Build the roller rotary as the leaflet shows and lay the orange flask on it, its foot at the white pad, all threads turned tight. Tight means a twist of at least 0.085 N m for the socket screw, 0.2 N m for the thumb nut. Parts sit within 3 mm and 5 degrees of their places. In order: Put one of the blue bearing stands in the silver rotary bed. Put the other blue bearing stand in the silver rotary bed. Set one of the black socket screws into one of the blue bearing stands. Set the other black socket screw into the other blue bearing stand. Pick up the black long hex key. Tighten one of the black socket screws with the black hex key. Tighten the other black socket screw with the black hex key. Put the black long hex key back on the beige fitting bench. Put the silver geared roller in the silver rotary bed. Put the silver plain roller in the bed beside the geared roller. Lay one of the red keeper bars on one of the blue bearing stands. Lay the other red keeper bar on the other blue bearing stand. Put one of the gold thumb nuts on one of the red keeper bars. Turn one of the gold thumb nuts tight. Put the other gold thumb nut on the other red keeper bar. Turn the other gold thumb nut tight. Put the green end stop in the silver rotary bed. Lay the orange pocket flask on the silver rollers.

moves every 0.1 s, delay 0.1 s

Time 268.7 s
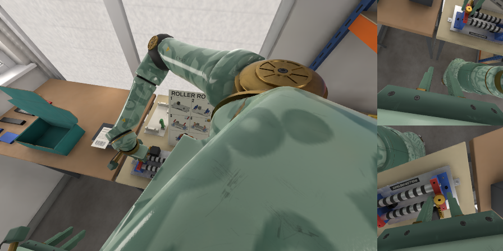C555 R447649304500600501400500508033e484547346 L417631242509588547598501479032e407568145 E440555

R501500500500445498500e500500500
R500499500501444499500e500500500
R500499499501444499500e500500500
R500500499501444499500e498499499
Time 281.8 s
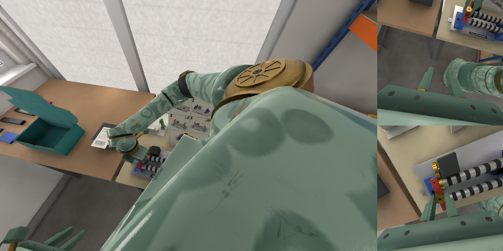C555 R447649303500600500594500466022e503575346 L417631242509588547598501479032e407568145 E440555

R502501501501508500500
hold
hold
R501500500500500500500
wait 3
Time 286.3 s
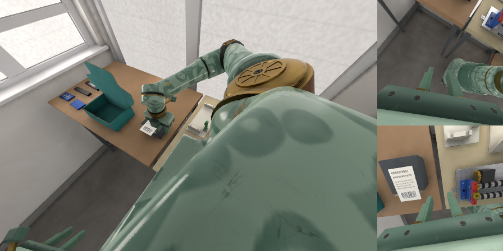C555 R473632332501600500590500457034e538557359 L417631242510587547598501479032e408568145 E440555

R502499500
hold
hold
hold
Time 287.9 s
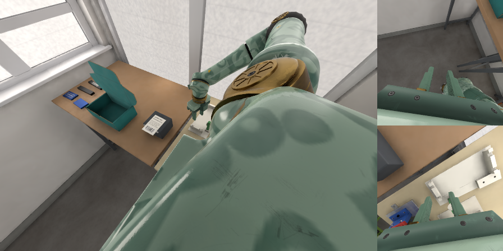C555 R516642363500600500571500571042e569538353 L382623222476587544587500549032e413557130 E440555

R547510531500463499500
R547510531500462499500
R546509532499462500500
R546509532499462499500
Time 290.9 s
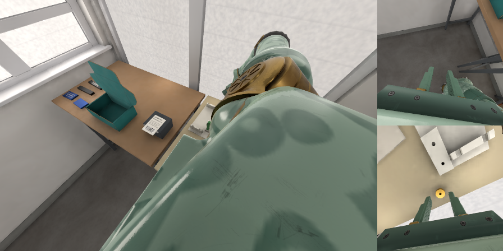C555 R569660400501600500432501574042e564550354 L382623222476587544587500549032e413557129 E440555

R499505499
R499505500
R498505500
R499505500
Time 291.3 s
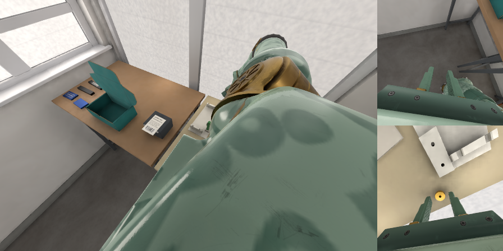C555 R568663400500600500432500574042e563552354 L382623222476587544587500549032e413557130 E440555

R500505500
R500505499500499500500
R499505499e494505502
R500505500
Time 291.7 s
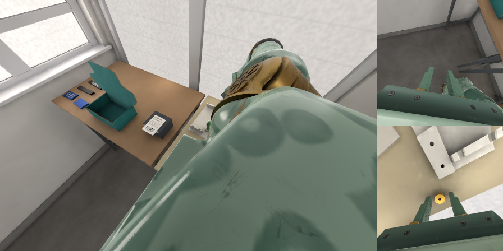C555 R568665399500600500432500573042e562554354 L382623222476587544587500549032e413557130 E440555

R500505501
R500506500
R500505500
R500500500
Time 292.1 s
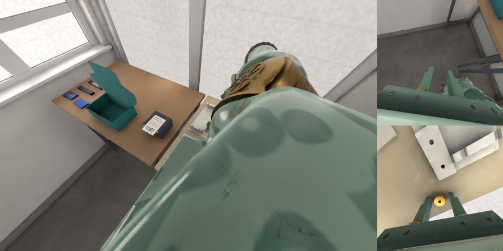C555 R568667400500600500432500573043e559557354 L382623222476587544587500549032e413557130 E440555

hold
hold
hold
hold
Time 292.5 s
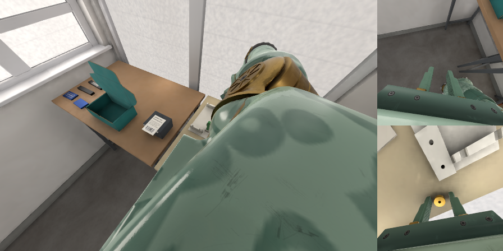C555 R568667400500600500432500573042e559557354 L382623222476587544587500549032e413557130 E440555

hold
R500500500500500500460
R500500501500500500460
R499500501500500500472
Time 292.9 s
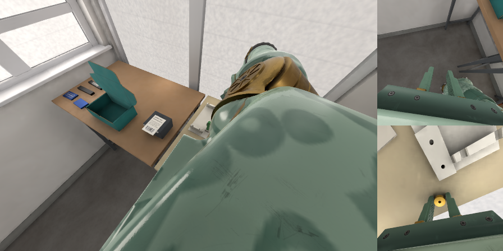C555 R568667400500600500432500573024e559557354 L382623222476587544587500549032e413557130 E440555

hold
hold
hold
R500487499 L502489505500501500500
R497473497 L504476511
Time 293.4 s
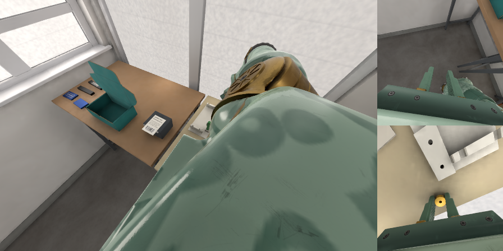C555 R568667400500600500432500573024e559557354 L382623222476587544587500549032e413557130 E440555

R487465491 L505463516500502500500
R473464483499501500500 L507455520500503500500
R460467478 L508450523500503500500
R452471475 L507448525500503500500
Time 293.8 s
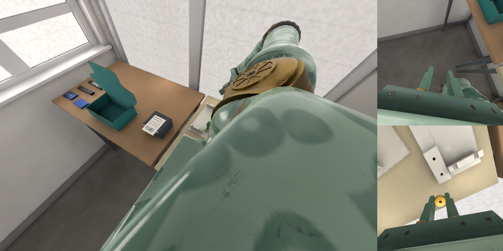C555 R561654396500600500432500573024e568541352 L384608228477587544588500547032e410555133 E440555

R449474474500500500500 L507451523500503499500
R449474474 L507456520500503499500
R449474473 L505468515
R448474473 L503478510501501500500
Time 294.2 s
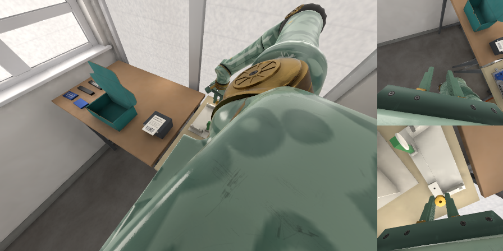C555 R540642385500600500432500573024e574533349 L387587238479587545590500543032e403551142 E440555

R448474473500501501500 L502487506501501500500
R448474473 L501493503
R448474473 L500496501
R449474473
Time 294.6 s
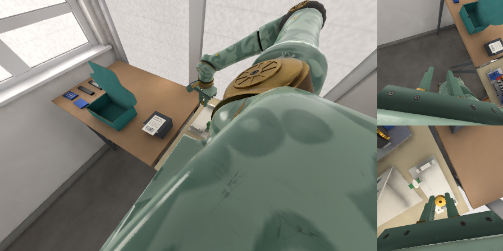C555 R517630373500600501432499574024e572533350 L388580241479587546591500542032e400550145 E440555

R449474473
R449475473
R449475473
R449474473e462514514
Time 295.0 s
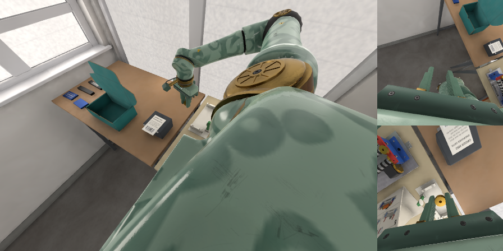C555 R495619362500600501432500573024e563539355 L388580241479587546591500542032e400550145 E440555

R449474473e455511513
R449474474e451512510
R452475474e451510507
R457477476e453505504
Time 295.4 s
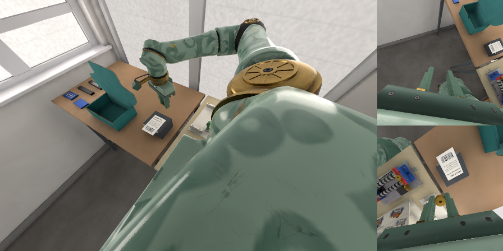C555 R473607350500600500432500573024e544545361 L388580241479587545591500542032e400550145 E440555

R467483482500500501500e465500502 L501500500
R477488488e475499500
R487493493
R493496496
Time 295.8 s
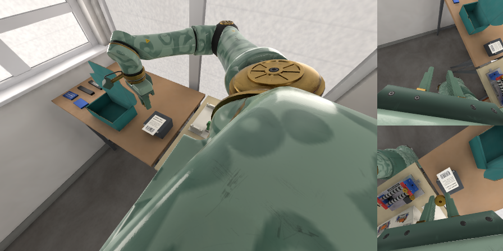C555 R458599342500600500432500573024e528546362 L388580241479587546591500542032e400550146 E440555

hold
hold
hold
hold
hold
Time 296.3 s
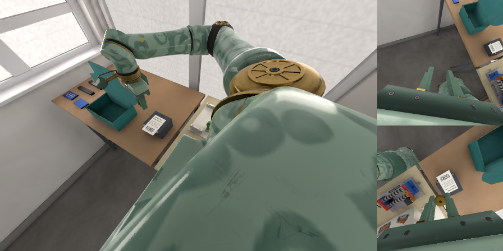C555 R456599341500600500432500573024e526546362 L388580241479587546591500542032e400550145 E440555

R501499500
hold
hold
R501500499
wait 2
B500500497
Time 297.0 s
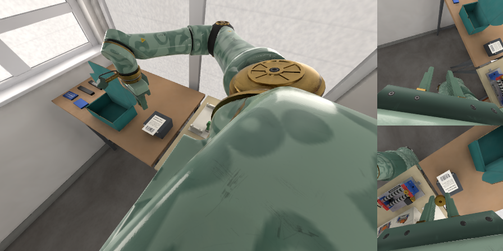C555 R456599341500600500432499573024e526546362 L388580241479587546591500542032e400550145 E440555

B499501492
B498503486
B497504480
B496504475
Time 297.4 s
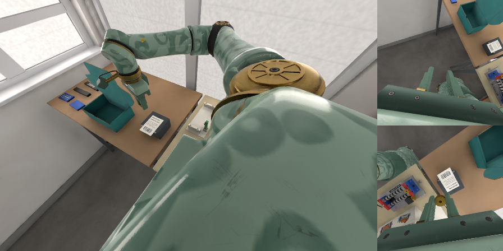C555 R456599341500600500432500573024e526546362 L388580241479587546591500542032e400550145 E440555

B496505469
B496507463
B495507458
B494508453
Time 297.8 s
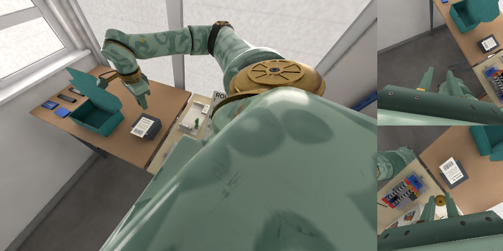C555 R456599341500600500432500573024e524546362 L388580241479587546591500542032e402550144 E440555

R501499500 B493509449
B492510444
B492511439
B492511435
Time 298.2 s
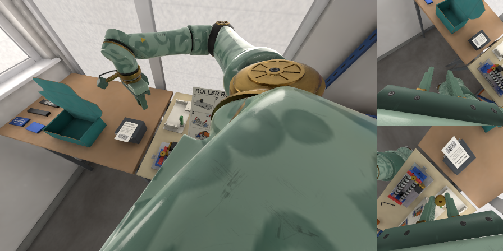C555 R456599341500600500432500573024e523546363 L388580241479587546591500542032e402550144 E440555

B491512432
B491513429
B491513426
B490514423
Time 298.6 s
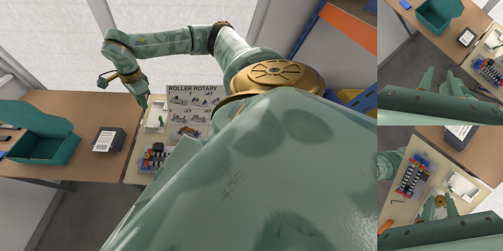C555 R456599341500600500432499573024e526546362 L388580241479587546591500542032e400550146 E440555

B490514421
B490514419
B490515417
B490516416
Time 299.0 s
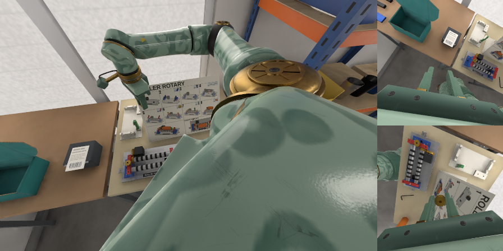C555 R456599341500600500432500573024e522546363 L388580241479587545591500542032e403550143 E440555

B489515415
B489515415
B490515416
B490515416
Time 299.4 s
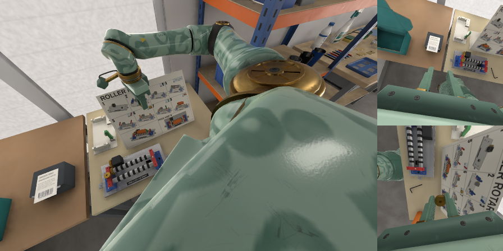C555 R456599341499600500432499573024e521546363 L388580241479587545591500542032e403550143 E440555

B489515417
B489515418
B490514420
B491514422
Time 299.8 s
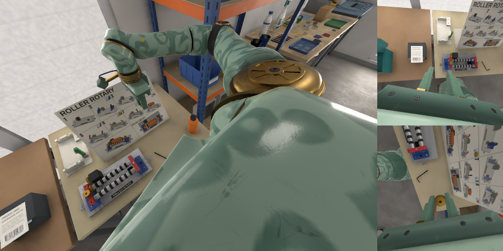C555 R456599341500600500432500573024e522546363 L388580241479587546591500542032e403550143 E440555

B491514425
B491513428
B491512431
B491511434
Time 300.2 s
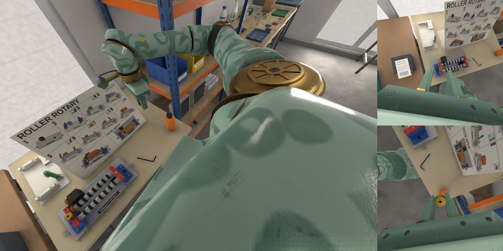C555 R456599341500600500432500573024e522546363 L388580241479587546591500542032e402550144 E440555

B492511438
B493510442
B493509447
B494509452
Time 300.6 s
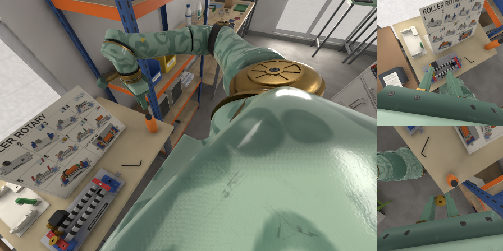C555 R456599341500600500432500573024e526546362 L388580241479587545591500542032e400550146 E440555

B494508457
B495507462
B496506467
B496504473
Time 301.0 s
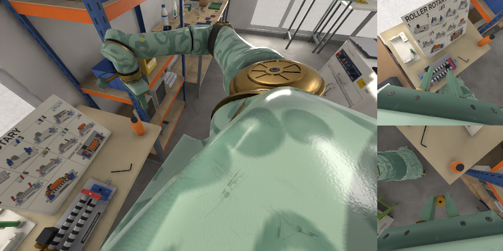C555 R456599341499600500432499573024e526546362 L388580241479587546591500542032e400550146 E440555

B497503478
B498503484
B499502490
hold
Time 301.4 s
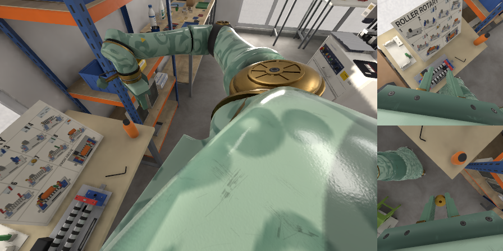C555 R456599341499600500432499573024e525546362 L388580241479587545591500542032e400550145 E440555

hold
hold
hold
hold
hold
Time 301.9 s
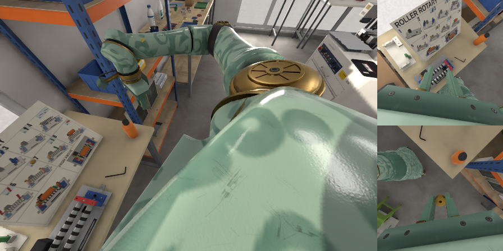C555 R456599341500600500432500573024e526546362 L388580241479587546591500542032e400550145 E440555

R500501500 L500501500
R500505500e500504500 L500505500e500506500
R501510500e500509501 L500510500e499512501
R501515500e499514502 L500516500e498518501
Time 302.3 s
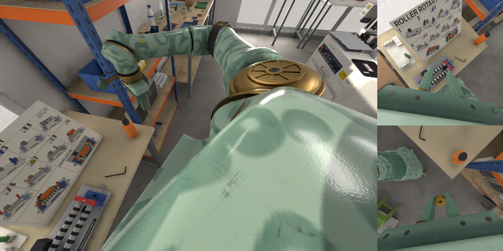C555 R456599341500600500432500573024e526546362 L388581241479587546591500542032e400550145 E440555

R500520500e499519502 L500520500e498522501
R500525500e499522502 L500524500e499524500
R500527500e499523501 L500527500e499525500
R500524499e499522502 L500524500e498523500
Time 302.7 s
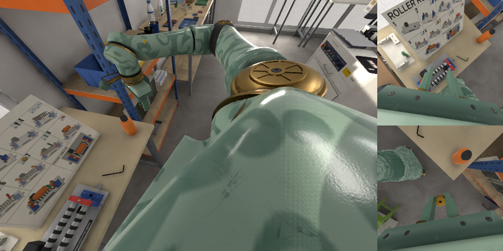C555 R458600340500600500432500573024e527544361 L390582241479587546591500542032e401550145 E440555

R500520499e499521502 L501521500e498522500
R500519500e499520502 L501520499e498521501
R500520500e499520502 L500521499e498521501
R501520500e499520502 L500519500e497521501
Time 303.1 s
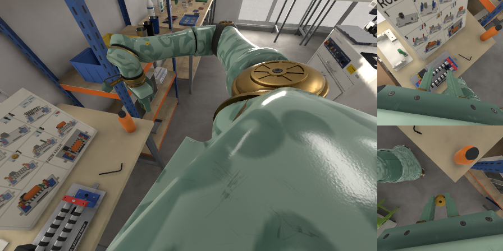C555 R460601339500600500432500573024e529545361 L392582239479587546591500542032e402550143 E440555

R500519500e499520502 L500519500e497521501
R500520500e498520502 L500520500e497521501
R500520500e498520503 L501520500e497521501
R501521500e499522503 L501521500e496522501
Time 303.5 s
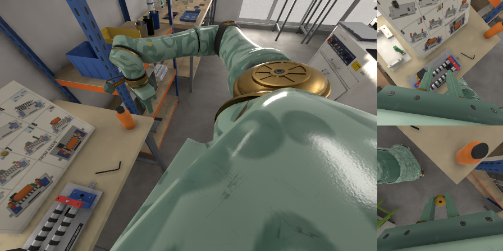C555 R462601338500600500432500573024e531546361 L394582238479587546591500542032e403552142 E440555

R501521499e499523503 L500521500e496523501
R500521499e498522503 L500521500e496523501
R500521500e498522503 L500521499e496523501
R501520500e499523503 L500521499e496523501
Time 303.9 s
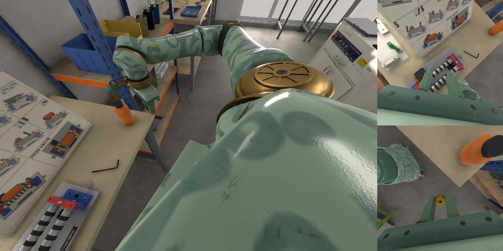C555 R465600336500600500432500573024e534545361 L397581236479586546591500542032e405552140 E440555

R501517500e499521503 L501517500e495522502
R500512500e498517503 L501511500e495517502
R500506499e499509502 L501506500e497510501
R501501499
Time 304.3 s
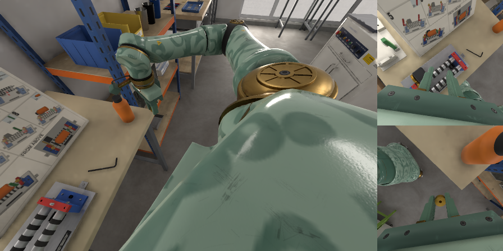C555 R468598334500600500432500573024e536544360 L400579234479586546591500542032e406551139 E440555

hold
hold
hold
hold
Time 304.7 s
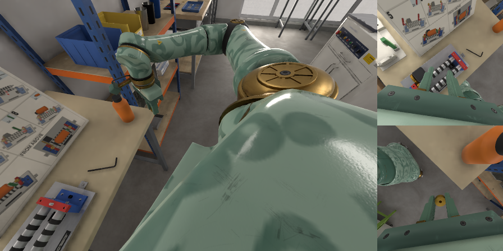C555 R468598334500600500432500573024e536545360 L400579235479586546591500542032e406552140 E440555

E505500
E523498
E551496
E583494
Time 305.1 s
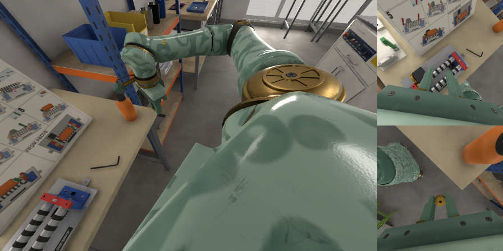C555 R473598335500600500436500577024e542545358 L400579240482586547593500537032e401552145 E443555

E613492
E636490
E650489
E654488
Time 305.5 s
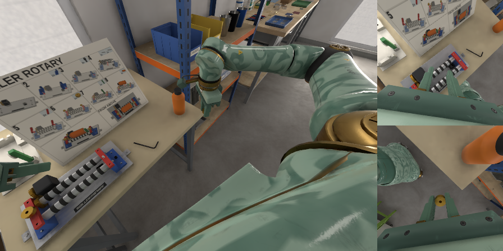C553 R526599336500600500480500598024e598546323 L416580286506586550599500489032e372552202 E471553

E649489
E634490
E611492
E580494
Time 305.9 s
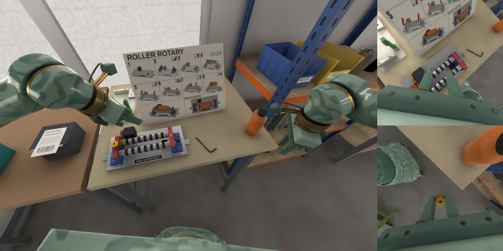C550 R583600300500600500542500591024e634546247 L466581325534586537573500432032e380553283 E508550

E546497
hold
hold
hold
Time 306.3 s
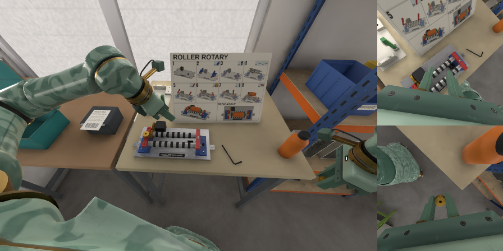C549 R596600281500600500560500580024e634547219 L487581330541586529557500418032e394554308 E520549

hold
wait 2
R491498505500493500500 L488498504
R480497510500485500500 L475497508
R467495515500476500500 L464497512
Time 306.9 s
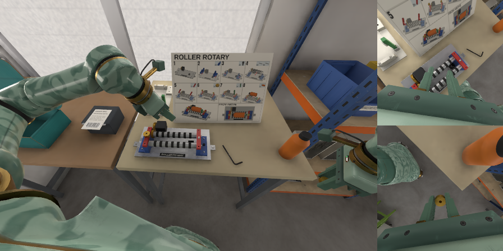C549 R594599282500600500554500584024e633547223 L483581332541587528557500418032e389552304 E520549

R459494520500470500500 L460496514
R456494522500467500500 L467496512
R454494522499466501500 L477497508
R454494522500465501500 L486499505
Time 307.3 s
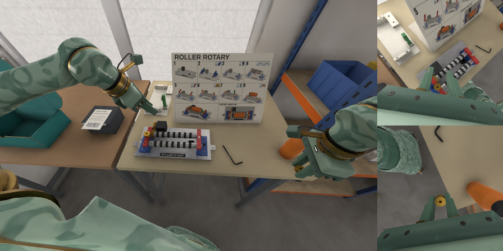C549 R579598289500600500518500598024e629546237 L470580336542587528557499418032e381546295 E520549

R454494523500465500500 L492499503
R453494523500465500500
R453494523500465501500
R454494522500465501500e464493536
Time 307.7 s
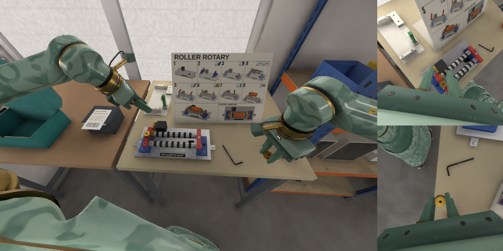C549 R559595299500600499465501594024e617543257 L466579338541587528557499418032e378543292 E520549

R454493522500465501500e462492533
R454493522500465501500e460490530
R454494523501465500500e457489528
R454494523501465500500e456489524
